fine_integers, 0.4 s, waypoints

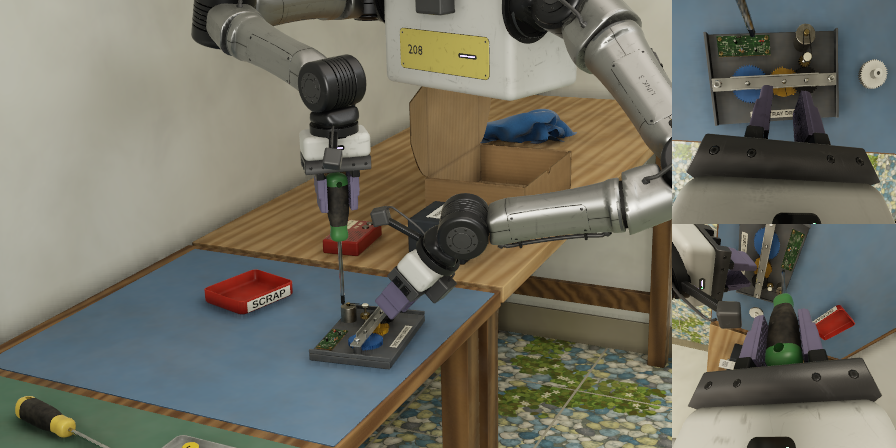R 454 135 228, -2 -4 -100, 85 -52 0, 33. L 396 188 66, 24 -61 -76, -95 -30 -6, 27. Base. Camera 1454 1329 707, -61 -73 -31, -76 65 -5
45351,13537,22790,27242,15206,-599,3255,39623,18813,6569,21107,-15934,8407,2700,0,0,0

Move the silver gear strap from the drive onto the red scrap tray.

51897,15705,23139,29413,10613,-594,0,39971,18069,6628,18885,-19590,6964,2700,-6,-4,1
